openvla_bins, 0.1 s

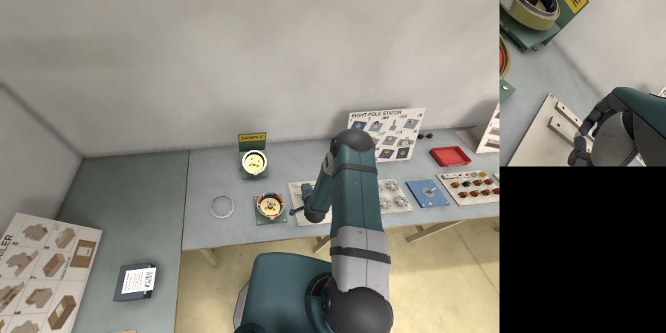R 273 142 1014, 15 33 93, 5 -95 32, 0, tips 18 35 106, 19 54 108, 6 44 71. Base. Head 14 55. Camera 1758, 0 -57 -82

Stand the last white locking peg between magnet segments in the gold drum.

127 127 128 132 124 141 2 128 128 128 128 128 128 128 128 128 128 128 128 128 128
